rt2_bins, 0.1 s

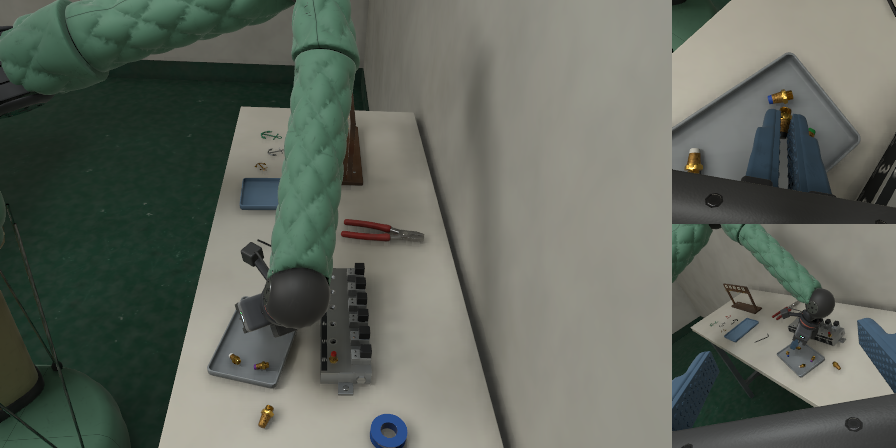R 647 -93 1227, -5 98 -19, 100 3 -9, 110. L 572 374 855, -60 19 -78, 30 95 1, 8. Camera 1085 -33 1563, -52 58 -62, 72 69 5

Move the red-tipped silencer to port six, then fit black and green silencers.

0 128 129 128 128 128 128 0 128 137 131 124 107 143 255
